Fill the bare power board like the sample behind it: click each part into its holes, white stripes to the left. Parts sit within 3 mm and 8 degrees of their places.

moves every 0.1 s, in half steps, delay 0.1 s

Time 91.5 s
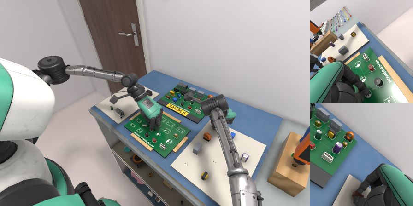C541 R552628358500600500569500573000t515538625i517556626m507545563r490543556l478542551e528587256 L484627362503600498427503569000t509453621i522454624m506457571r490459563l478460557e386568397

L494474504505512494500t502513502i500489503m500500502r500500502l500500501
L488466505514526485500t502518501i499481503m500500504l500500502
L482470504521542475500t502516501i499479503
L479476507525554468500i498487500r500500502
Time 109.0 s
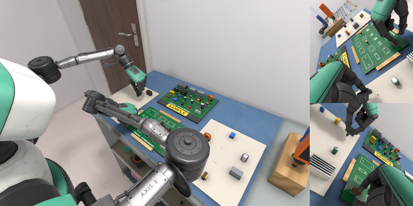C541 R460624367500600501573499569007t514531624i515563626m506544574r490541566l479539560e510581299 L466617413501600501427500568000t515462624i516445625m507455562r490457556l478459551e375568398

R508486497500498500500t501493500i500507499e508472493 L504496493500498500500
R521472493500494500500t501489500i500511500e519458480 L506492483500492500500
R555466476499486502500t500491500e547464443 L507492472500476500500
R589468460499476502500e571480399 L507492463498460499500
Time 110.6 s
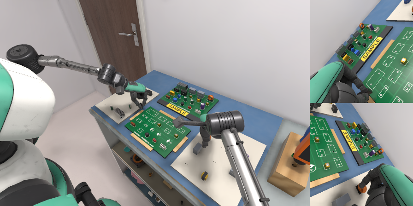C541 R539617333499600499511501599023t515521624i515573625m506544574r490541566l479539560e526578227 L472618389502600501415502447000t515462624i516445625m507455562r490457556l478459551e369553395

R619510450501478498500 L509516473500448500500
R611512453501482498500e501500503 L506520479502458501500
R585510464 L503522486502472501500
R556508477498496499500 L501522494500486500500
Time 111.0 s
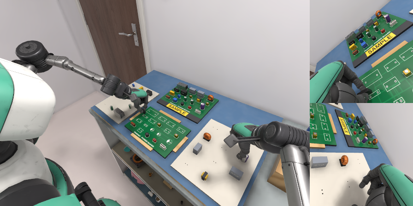C541 R562619323499600500499500600023t515521624i515573625m506544574r490541566l479539560e526578227 L474622384501600502435503424000t515462624i516445625m507455562r490457556l478459551e379551394

R526506488498498499500 L498514499
L498504499499498502500
hold
L501498498500500500500
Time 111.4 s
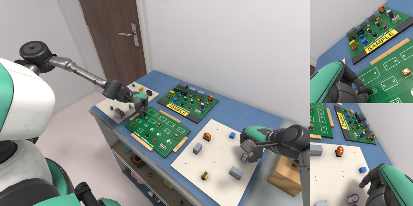C541 R565620322500600499498501600023t515521624i515573625m506544574r490541566l479539560e526579227 L474624384501600502437502422000t515462624i516445625m507455562r490457556l478459551e381552394

R500502500t500503500i500497500
R501512498501500498500t500505500i500495500 L505500498501502498500
R499526497t500505500 L510500494503504499500e511492496
R499530497t500503500 L508500493503504499500
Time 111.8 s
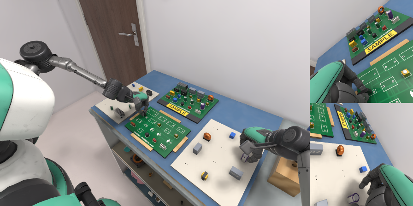C541 R565622322500600500498500600017t515525624i515569626m506544574r490541566l479539560e526579227 L475624383502600502436503423000t515462624i516445625m507455562r490457556l478459551e382551394

R501524498t500507499i500493499m500499498r500500499l500500499 L504502497
R500512500t500501500i500498500m500499500r500499500l500500499 L499504502
Rt500505499i500494499m500500499r500500499 L497506501
Rt500498500i500502500m500500501r500500501l500500501 L498506499
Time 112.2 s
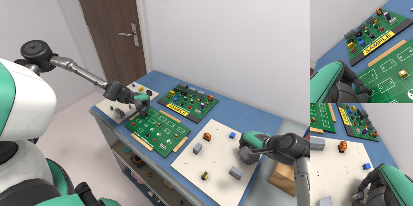C541 R565626321500600500498500600011t515528624i515565625m507543573r490540565l479539559e526580227 L475625383502600503435503424000t515462624i516445625m507455562r490457556l478459551e382551394

Rl500500501 L500506500
L500504500t503487495i502512495r500499500
L500502500
hold
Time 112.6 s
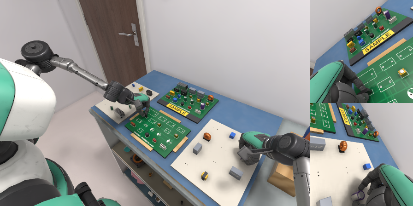C541 R565626321500600500498500600013t515527624i516567625m507543574r490540566l479539560e526580227 L475626383502600503435503424000t515462624i516445625m507455562r490457556l478459551e382552394

hold
Rt500501500i500499500 Lt502490497i502509497
Rt500504500i500497500 L500498500t501497499i501503499
Lt500501500i500499500
Ri500497500 Lt500501500i499499500
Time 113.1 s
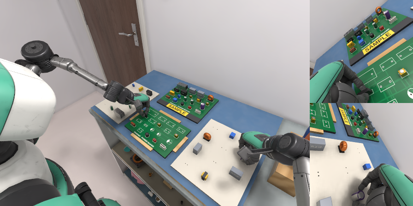C541 R565626321500600500498500600010t515530624i516565625m507543574r490540566l479539560e526580227 L475626383502600503435503424000t515463624i517444625m507455562r490457556l478459551e382552394

Rt500503500i500496500 L500498500t500502500i499498500
L500494500t500502500i499498500
R500500500t500503500i500496500 L500486500t500503500i499497500
Rt500501499i500498499 L500478500i500497500m500500502r500501501l500501501
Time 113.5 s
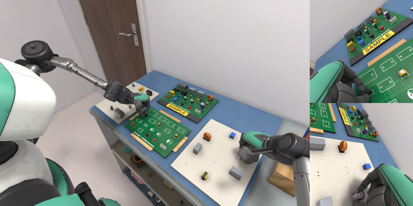C541 R565626321500600500498500600007t515531624i516562626m507543574r490540566l479539560e526580227 L475624383502600503435503424002t515465624i516442625m507455562r490457556l478459551e382551394

Rt500506498i501493498m500500498r500500498l500500498 L496478496r500500503l501502503
Rt501511496i502489496m500500497r500500497l501500497 L491482491t500501500i500498500m500500505r500501505l501502505
Rt501512497 L488490487m500501508r500503505
Rm500500497r500500497l501501497 L487496487r500502505
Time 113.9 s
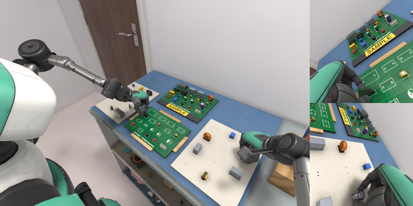C541 R565626321500600500498500600005t515532623i516561625m507543571r490540564l479539557e526580227 L474621382502600503435504424004t515467624i516439625m507456567r490458561l479461555e380550394

Ri501490497m500500497r500500497 L491500491m499499504r500500503l500500502
Rm500500497l500500498 Lm499500502r500499503
Rm500500497r500500497l500500498 Lm500500502r500500502l500500502
Lr500500502
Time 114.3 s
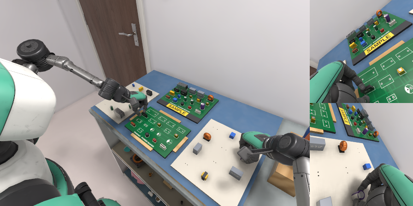C541 R565626321500600500498500600005t515532624i516561625m507544568r491540561l479540555e526580227 L473621381502600503435503424005t515467624i516439625m506456572r490459564l478461557e380550394

R500498500m500500497r499500497l500501498 L498500499m500500502l500500502
R500492500 L498502499r500501501
R500482500m500500497r500501498l500501498 L498506499r500501501l501500501
R500470500 L496516500
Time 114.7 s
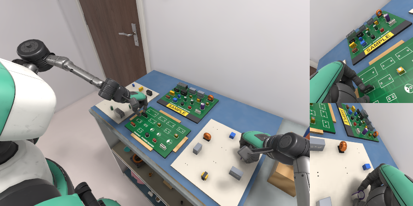C541 R565624321500600500498500600005t515532624i516561625m507544565r490540558l478541553e526580227 L473622380502600503435503424005t515467624i516439625m506456574r490460566l478461559e380551394

R500462500 L495526502e504502500
R500464500m500501499r500501499l500501499 L493534501e505510503
R499472502 L490542502i499498501e504514504
R501486503497500501500 L489544499i499497501
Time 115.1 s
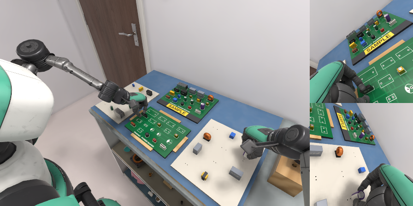C541 R565617321501600500498500600006t515532624i516561625m507544563r490542557l478542551e526578227 L473623381505600505435507424003t515467624i516441624m506456574r490460566l479461559e380551394

Rm500501499r499501499 L489538499
L495518497i499496502
L497496496i499495502
L499492497i499496502
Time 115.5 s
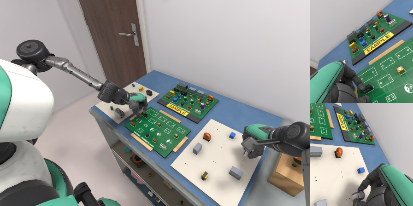C541 R565617321500600499498501600006t515532624i516561625m507545562r490542556l478542551e526579228 L473622380503600504435505424005t515467624i516439625m506456574r490460566l479461559e380551394

L500494500
Li500501500
hold
Li500502499
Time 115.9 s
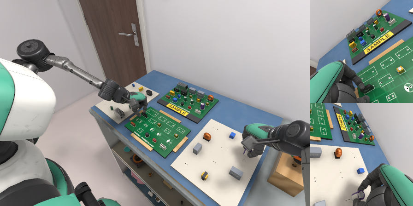C541 R565617321500600499498501600006t515532624i516561625m507545562r490542556l478542551e526578228 L473622380502600503435503424005t515467624i515438626m506456574r490460566l479461559e380550394

hold
R497496501 L500490500500504500500t500505500i500496499
R496486500500502500500 L497476501500510500500t500510500i500491500
R484478505500512500500 L491468504500524500500
R463480511500526500500 L486470511498548499500m500501500e436504499
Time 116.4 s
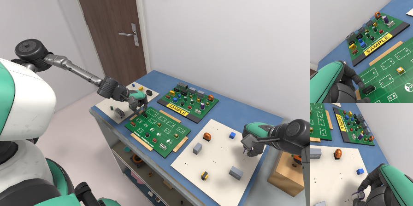C541 R564615322500600499501501600006t515532624i516561625m507545562r490542556l478542551e526578227 L472618381502600503429503429016t515475624i516431625m506456574r490460566l479461559e376550394

R443486521500538500500 L483478516497566501500
R428492524501548498500 L482486518498576499500
R421498528501554498500 L483494521498580499500
R419502529503556499500 L485498521500582500500
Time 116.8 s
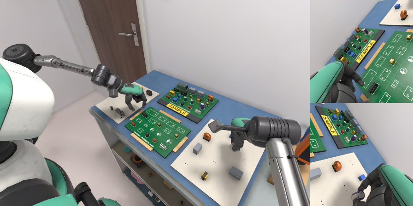C541 R550613327501600499532501595006t515532624i516561625m507545562r490542556l478542551e524576223 L468615384502600501404502473019t515477624i515430626m506457574r490460566l479461559e361555394

R418504530503556499500e507494517 L484500523500582500500
R418506530503556499500e513494540 L482502522500582500500
R420504529501556498500e518496558 L482502522500582500500
R420508529501558498500 L482504522500582500500
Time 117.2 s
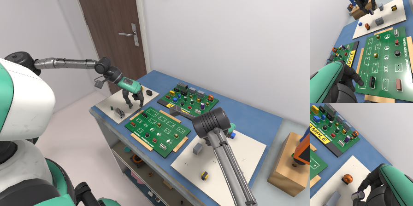C541 R533614333502600500566499575006t515532624i516561625m507545562r490542556l478542551e527576230 L465615389501600500405501530019t515477624i515430626m506457574r490460566l479461559e358562395

R420508529501558498500 L483506521500582500500e533516510
R419512531501556498500 L481508520500582500500
R419514531501556498500 L481506520502582501500
R419516531501556498500e494502629 L480510521502582501500
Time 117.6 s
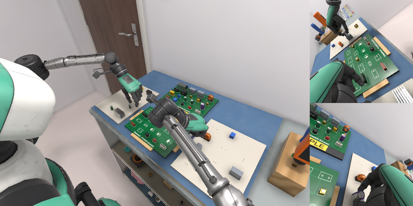C541 R517616339504600500590497543006t515532624i516561625m507545562r490542556l478542551e529576252 L461616393501600500437501578019t515477624i515430626m506457574r490460566l479461559e367565397

R424520527499554497500e483488623 L479510523502582501500
R432524524499548497500e477474609 L478512527502580501500
R451524518499534497500e478474579 L479514525502566501500
R474524507500520500500e486484542 L479518523502546501500
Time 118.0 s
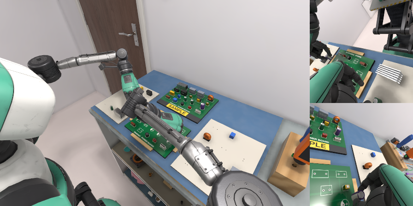C541 R504621344506600499599494511006t515532624i516561625m507545562r490542556l478542551e525573274 L456619398501600499486501599019t515477624i515430626m506457574r490460566l479461559e378567398

R492516503e492494516 L485514517502526501500
R498508499e499498502 L492506507
hold
hold
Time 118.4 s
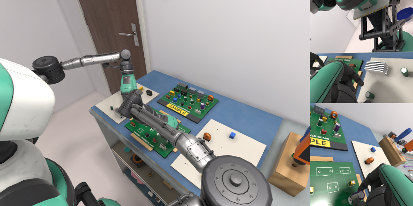C541 R502623344505600499600495508006t515532624i516561625m507545562r490542556l478542551e525572275 L454621400500600500498500600019t515477624i515430626m506457574r490460566l479461559e380568398

R500498500500500500500
hold
L500502500t500497500i499503500
R498502499500502500500 L500512500t500495500i499505500
R498504499e495490506 L500524500t500495500i500505500
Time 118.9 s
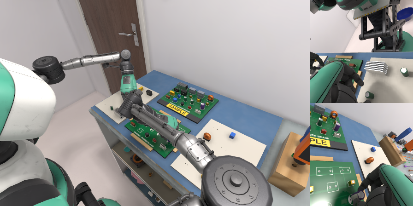C541 R502623344505600499600495508006t515532624i516561625m507545562r490542556l478542551e525572276 L454621401500600500497500600017t515476624i515431626m506457574r490460566l479461559e380568398

R498506499498502499500e498482504 L500526500i500503499
R500504500e499482502 L500520500t500493499i501508498m500500498r500500498l500500499
R499506497e499488502 L500514500t501500500i500502500m500499500r500499500l500500501
R501504498e498486499 L500504500t501496499i501505499m500500499r500500499l500500499
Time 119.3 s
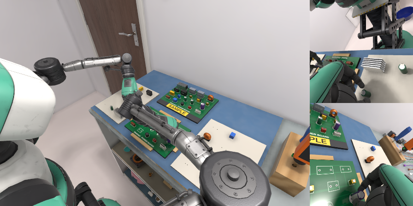C541 R502624344506600498600495506006t515532624i515561625m507545562r490542556l478542551e524569276 L455626401500600500497500600007t515470624i516437624m506457573r490460565l479461559e381570398

R501510498e497486501 Lt500502501i499497501m500500501r500500501l500500501
R500510500e496486503 Lm500500501
R500510500
Li500499500
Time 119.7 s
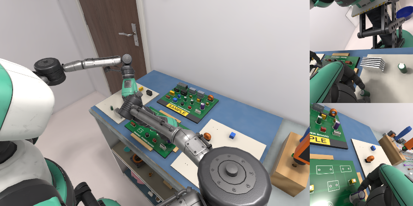C541 R502625344506600498600494506006t515533624i515561625m507545562r490542556l478542551e524566276 L454626401500600500497500600009t515471625i515436625m506457574r490460566l479461560e381570398

hold
hold
R498518499t501513496i502485495m500500501 L500498500
R496528498t503524491i505475490r500500501e496498507
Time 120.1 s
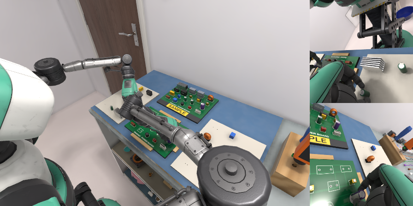C541 R502625344506600498600494506006t515533624i515561625m507545562r490542556l478542551e524566276 L454627401500600500497500600010t515471625i515436625m506456574r490460566l479461560e381570398

R496532498t503531486i506469485e496494507
R497528496r500501500e497494505
Rt504523489i505479488e498498504
R502516496
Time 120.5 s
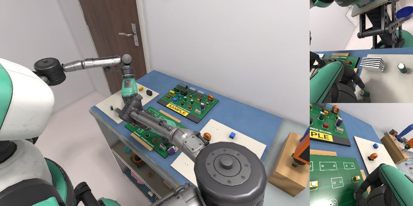C541 R502629344506600499600494506000t515543620i517551622m507545563r490543557l478542551e523564278 L454626401500600500497500600010t515471625i515436625m506456574r490460566l479461560e380570398

R503500499t500491504i499508503m499498511r500497510l501497509e497486501
R504486500t500496504i499505503e494468499
R504484500t501496504i499506504e494472499
R500490500t501501502i500501502l500500502
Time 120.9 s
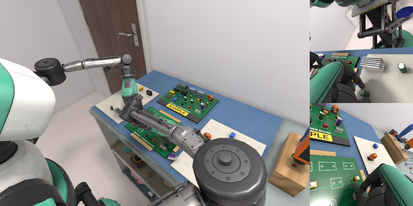C541 R502627345505600498600495506000t515539624i516556625m506543573r490540565l479539559e522560277 L455626401500600500497500600010t515471625i515436625m506456574r490460566l479461560e381570398

R498496499t500504500i500497500
Ri500495500
Rt501505498i501494498
Rt502519493i503481492m500500498r500500497l500500498
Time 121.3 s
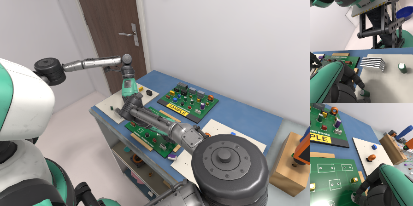C541 R502627344505600498600495506000t515542624i516555626m506543574r490540566l479539560e522560277 L455626401500600500497500600010t515471625i515436625m506456574r490460566l479461560e380570398

R499496497t503523490i505478489m500500497r500500498
R500484496503494499500t501511495i500488494m500500498
R502472492508486502500t501488500i495507499m500500501r500500501l500500501
R509470478519468507500t504475501i498521501m500500503r500500502
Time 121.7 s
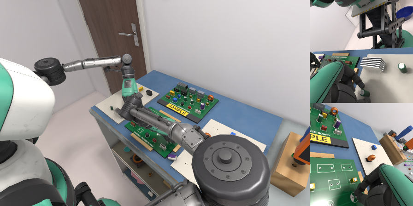C541 R502625344506600499599494509000t510545623i518551624m506543572r490540564l479539558e523558274 L454626401500600500497500600010t515471625i515436625m506456574r490460566l479461560e380570398

R514474462529452510500t504477502i498522502
R519478454533442514500i498516501
R520484452533436519500
R521490450532434525500i499501500
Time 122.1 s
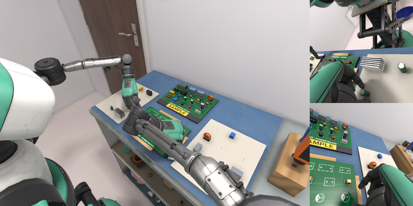C541 R505620337494598519591497542021t515522624i516572626m506543575r490540566l479539559e528564240 L455626401500600500497500600010t515471625i515436625m506456574r490460566l479461560e381570398

R522494451529434528500
R523498454524440528500t500501500i499499500
R523500458522446527500t500501500
R522506464516460521500
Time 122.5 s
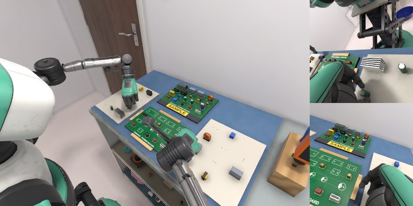C541 R508618328466590528564500577022t515521624i515573626m506543575r490540566l479539559e517574209 L454626401500600500497500600010t515471625i515436625m506456574r490460566l479461560e380570398

R521510472511476514500
R511510483505488507500
R504506493
hold
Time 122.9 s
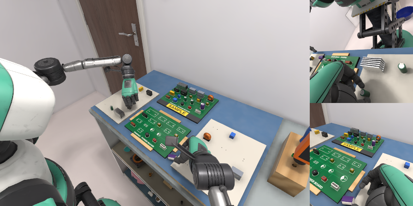C541 R510620323454584528551499586021t515522624i515572625m506543575r490540566l479539559e514576204 L455626401500600500497500600010t515471625i515436625m506456574r490460566l479461560e380570398

hold
R494504504500496504500t500502500i500498500
R488506505501492507500
R485508508501490507500t500506499i500494499m500500498r500500499l500500499
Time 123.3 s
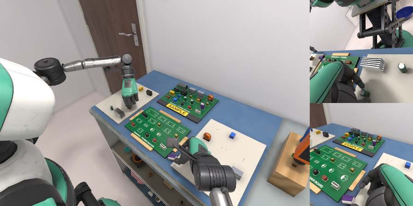C541 R509620323452583527549500587020t515523624i515571625m506543575r490540566l479539559e514576205 L454626401500600500497500600010t515471625i515436625m506456574r490460566l479461560e380570398

R486508511502490505500t500501500i500499500m500501500r500501500l500500501
R486508511504490506500t500505499i500495499m500500499r500500499l501500500
R487508509504490506500t500500501i500500501m500500501r500500501
R491504504t500502500i500497500r501500500
